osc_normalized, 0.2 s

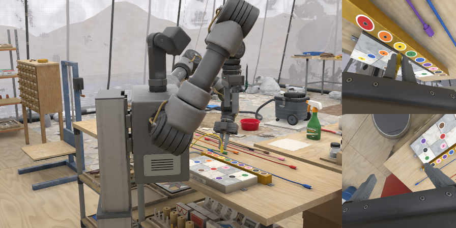R 316 28 372, 0 0 -100, 0 100 0, 110. L 384 448 90, -27 -45 -85, 85 -53 0, 13. Base. Camera -41 -1379 659, 10 97 -21, 99 -10 -2

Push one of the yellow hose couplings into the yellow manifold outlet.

[0.000, 0.000, 0.000, 0.000, 0.000, 0.000, -1.00, -0.002, -0.001, -0.013, 0.000, 0.000, 0.000, 1.00, 0.000, 0.000, 0.000]
